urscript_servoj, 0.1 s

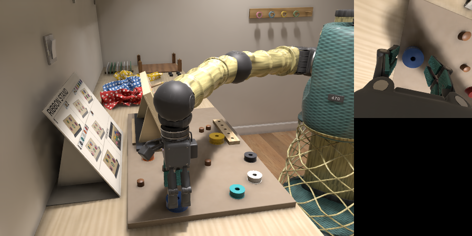R joints 96 9 81 28 -81 -92 59, 1051 -145 843, -1 -1 -100, -64 -77 1, 72. Torso joints 455. Base. Camera 1474 234 1262, -70 -61 -37, -65 76 -2
servoj([1.6775, 0.1485, 1.4211, 0.4807, -1.4081, -1.6133, 1.0248])
rq_move(91)
set_torso([0.455])
set_base([0.000, 0.000, 0.0000])

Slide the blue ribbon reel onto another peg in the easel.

servoj([1.6625, 0.1541, 1.4087, 0.4942, -1.4038, -1.5901, 1.0323])
set_base([0.000, 0.000, -0.0002])
